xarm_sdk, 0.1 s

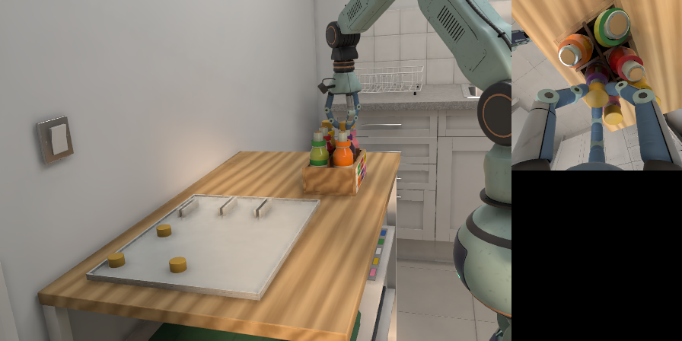R 387 -411 184, 0 -1 -100, 49 -87 1, 29, tips 0 -22 146, 20 11 146, -19 12 146. Base. Camera 127 1021 478, 34 -90 -28, -94 -34 -8
arm.set_servo_cartesian([387.5, -410.9, 183.7, 179.7, 0.1, 29.5])
arm.set_gripper_position(171)
arm.move_thumb(0.0, -21.8, 145.8)
arm.move_index(20.1, 11.1, 145.9)
arm.move_middle(-18.8, 11.6, 145.7)
base.move(0.0, 0.0, 0.0)

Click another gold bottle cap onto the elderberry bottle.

arm.set_servo_cartesian([387.5, -411.0, 173.7, 179.7, 0.1, 29.5])
arm.set_gripper_position(79)
arm.move_thumb(0.0, 2.7, 132.8)
arm.move_index(-9.4, -7.4, 124.9)
arm.move_middle(9.7, -5.9, 125.7)
base.move(-0.1, -0.2, 0.0)
